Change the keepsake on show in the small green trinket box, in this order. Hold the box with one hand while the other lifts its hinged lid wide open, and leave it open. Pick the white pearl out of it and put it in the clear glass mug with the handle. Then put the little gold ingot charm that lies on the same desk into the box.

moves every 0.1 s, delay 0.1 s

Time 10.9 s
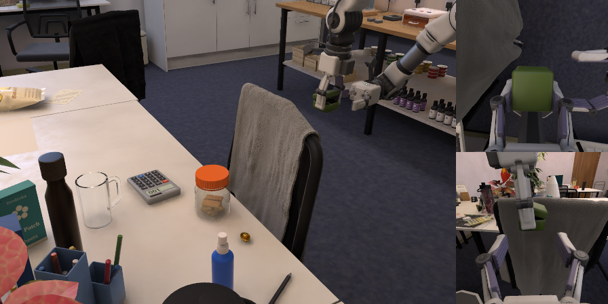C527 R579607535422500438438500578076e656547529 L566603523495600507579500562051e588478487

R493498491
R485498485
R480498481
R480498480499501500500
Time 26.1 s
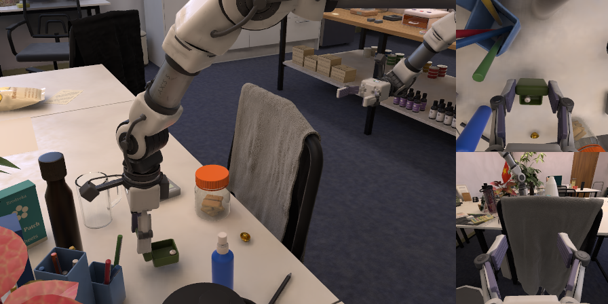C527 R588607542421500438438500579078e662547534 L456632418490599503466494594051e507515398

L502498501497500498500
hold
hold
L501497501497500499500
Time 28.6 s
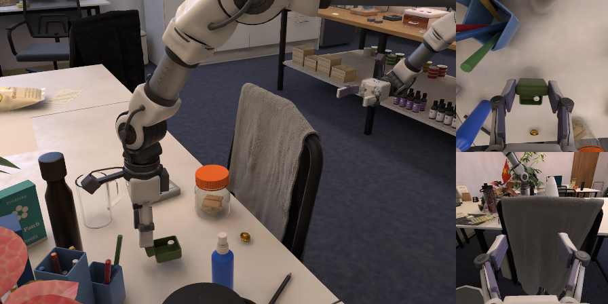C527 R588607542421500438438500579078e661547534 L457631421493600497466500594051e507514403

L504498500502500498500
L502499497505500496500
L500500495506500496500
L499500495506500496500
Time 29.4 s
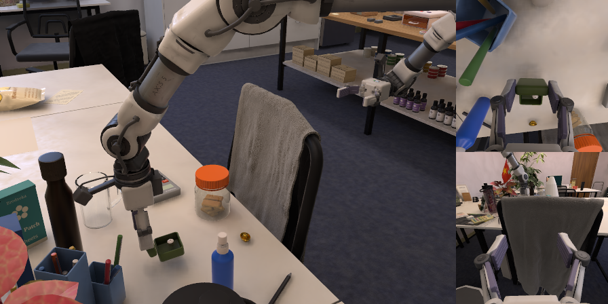C527 R588607542421500438438500579078e661547534 L457632420503600509465493594051e507518403

L505494503494500505500
L505494504494500505500
L505495503494500504500
L504495502495500504500
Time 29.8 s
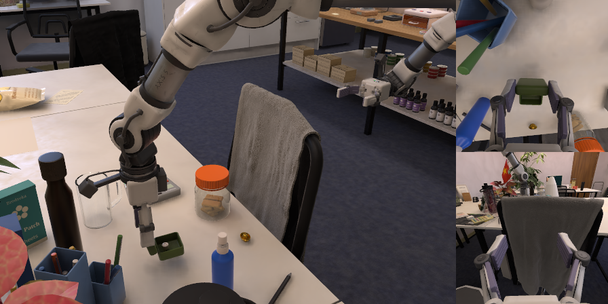C527 R588607542421500438438500579078e662547534 L458631421497600502466497594051e507515402

L504496501
L503497500499500501500
hold
hold
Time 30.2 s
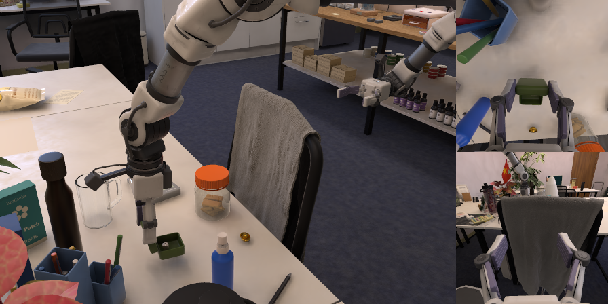C527 R588607542421500438438500579078e661547534 L458630422493600498466500594051e507514403

L501500498
L499504496
L498509494
L497512493
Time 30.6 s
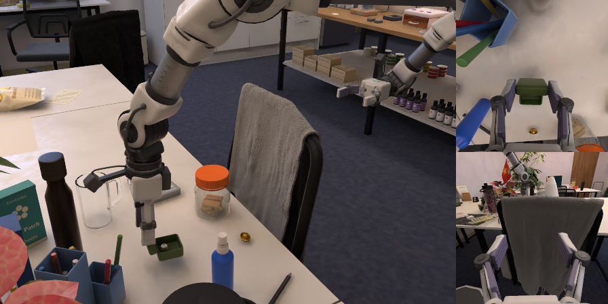C527 R588607542421500438438500579078e661547534 L458631421493600497466500594051e507515404

L498512494
L499510496
L501506499
L502502499
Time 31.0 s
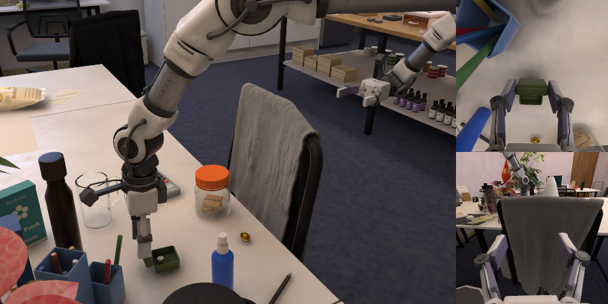C527 R588607542421500438438500579078e661546534 L456637419493600497466500594051e507520409

L502499499
L502499499500500500511
hold
hold
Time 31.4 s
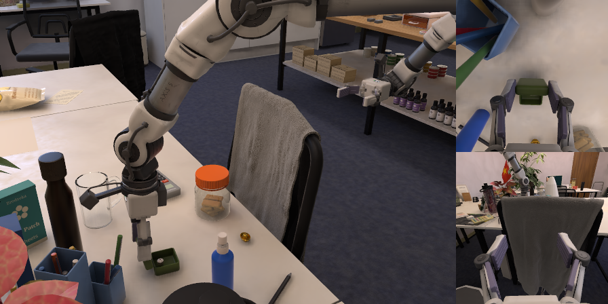C527 R588607542421500438438500579078e661546534 L456638419493600498466500594051e507522410

hold
L503497500
L507497501
L511498502
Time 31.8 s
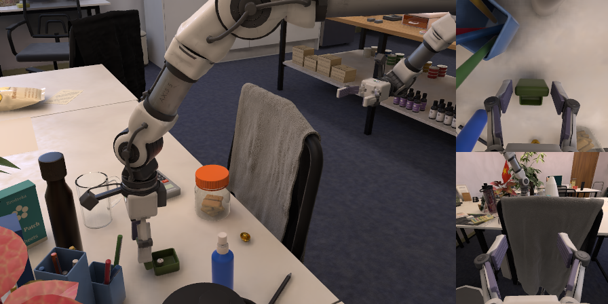C527 R588607542421500438438500579078e661547534 L456639419493600498466500594062e507522410

L517499505
L522501507500500501500
L523505508
L521507508500500501460
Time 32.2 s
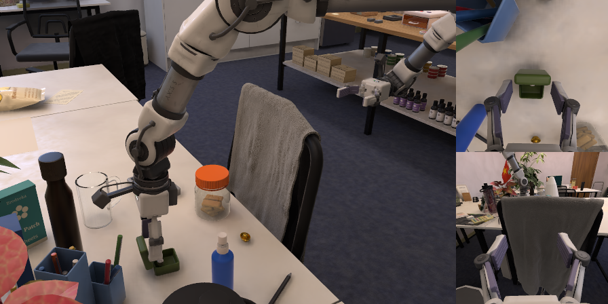C527 R588607542421500438438500579078e662547534 L462639421493600497466500594062e507519408

L517507505500500500460
L511504503500499500460
L506501501
L504498500
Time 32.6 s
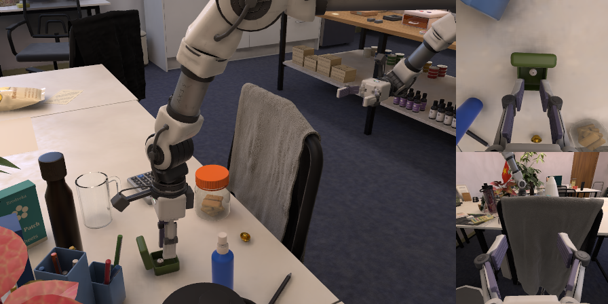C527 R588607542421500438438500579078e661547534 L468643423492600497465500594019e507519411

hold
hold
hold
L502499499
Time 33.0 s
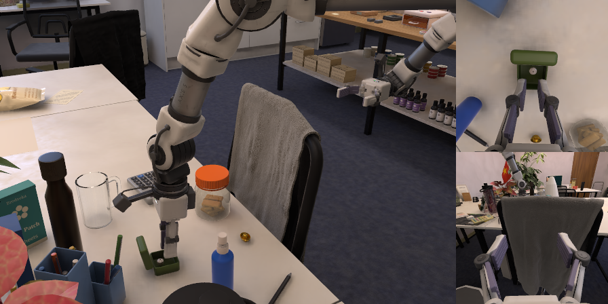C527 R588607542421500438438500579078e661547534 L468643424492600497465500594019e507519411

L502501499
L502503499
L502504499
L502504499
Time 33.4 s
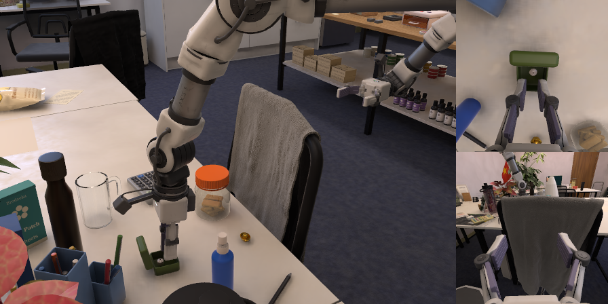C527 R588607542421500438438500579078e661547534 L468645423492600497465500594019e508520412

L502503500
L502503500
L502502500
L501502499
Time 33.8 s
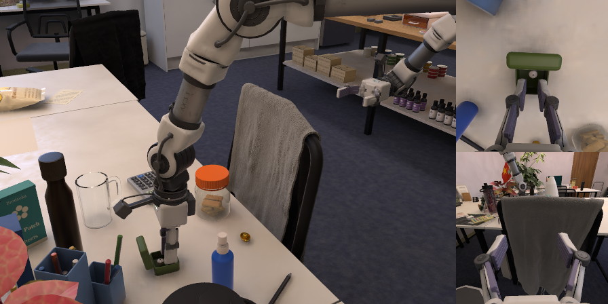C527 R588607542421500438438500579078e661546534 L468647424492600497465500594019e508522415

L500502498
L499502498
L498501498
L497500498
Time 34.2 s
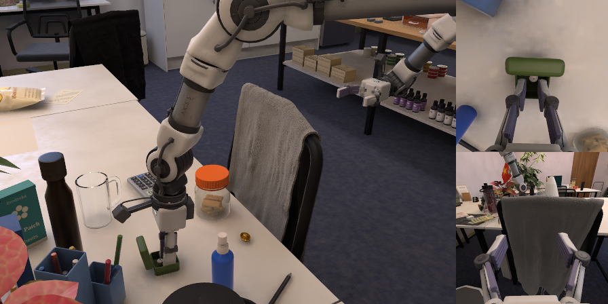C527 R588607542421500438438500579078e661546534 L467649423492600497465500594019e508525416

L497499498
L498498497
L497498497
L497498498
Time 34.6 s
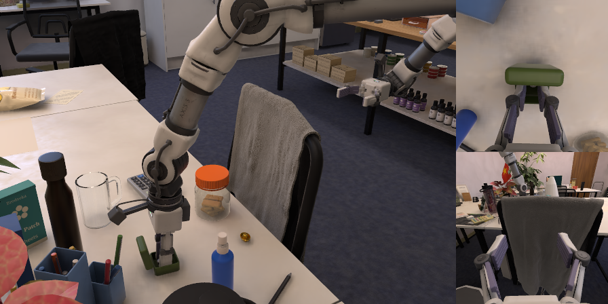C527 R588607542421500438438500579078e661546534 L465649422492600497465500594019e508526417

L498498499
hold
L501497499
L502497499500500501489
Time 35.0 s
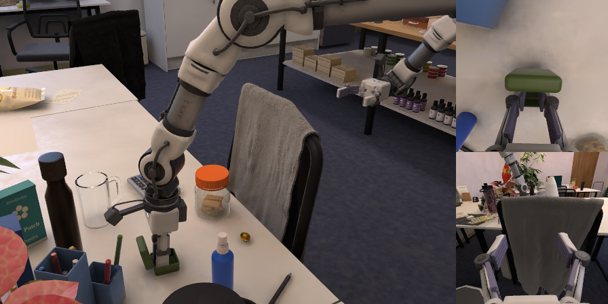C527 R588607542421500438438500579078e661547534 L464650422492600497465500594019e508527417

L502498499
hold
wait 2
L501498500500500500496
hold
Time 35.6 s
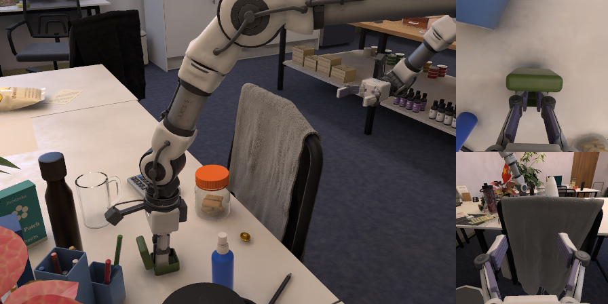C527 R588607542421500438438500579078e661547534 L464649422491600497465500594012e508527417

L502498499
hold
hold
L502495500
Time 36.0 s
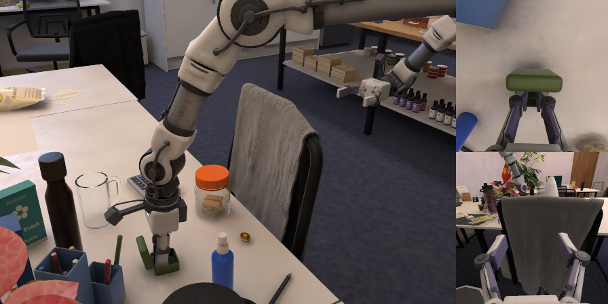C527 R588607542421500438438500579078e661547534 L464649422492600497465500594012e508527416

L502492501
L502485503
L503480506500502500500
L501474515500504502500
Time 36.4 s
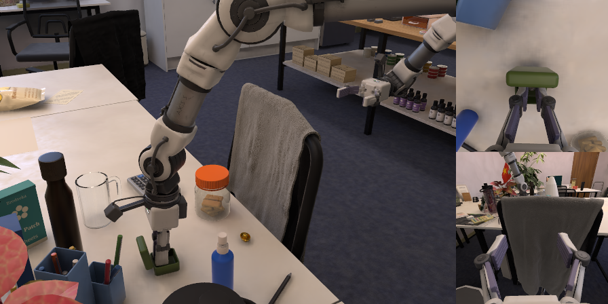C527 R588607542421500438438500579078e661547534 L464647423491600497465500594012e508524415

L497471524501507504500
L490469531501510506500
L484470535501512508500
L476470535501513511500
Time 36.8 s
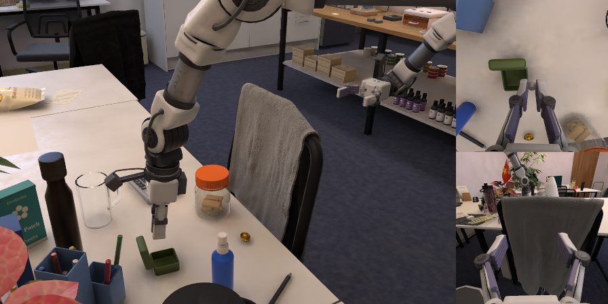C527 R588607542421500438438500579078e662547534 L462636432486599500475497597012e508515413

L469470531501513513500
L464471527500512514500
L461472525499511514500
L459476525498511515500
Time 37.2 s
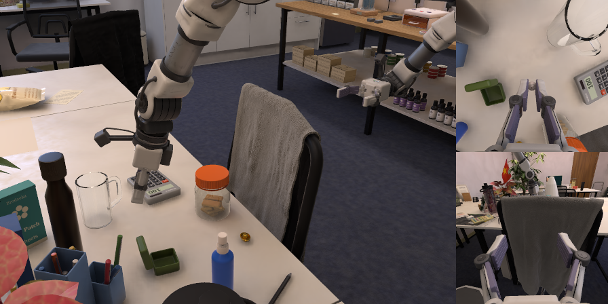C527 R588607542421500438438500579078e661546534 L449624446470595505494493600012e509510419

L458481524497510516500
L461488523497508516500
L468494520497507514500
L479499514498505510500
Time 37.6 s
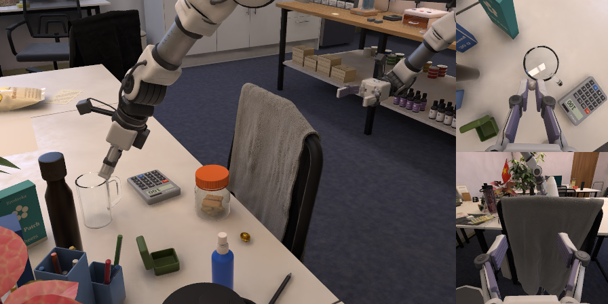C527 R588607542421500438438500579078e661546534 L431616457452587507509497600012e511515429

L488502509499503507500
hold
L502500500
hold
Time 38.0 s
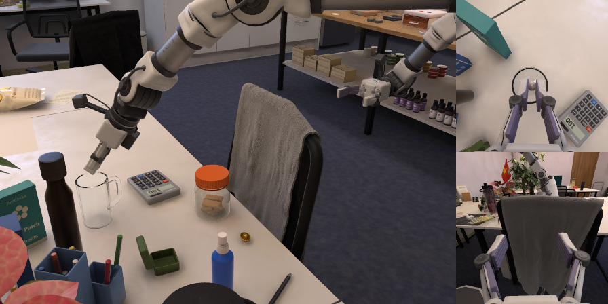C527 R588607542421500438438500579078e661546534 L424617462443582508515500599012e512522434

hold
hold
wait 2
L505498498
hold
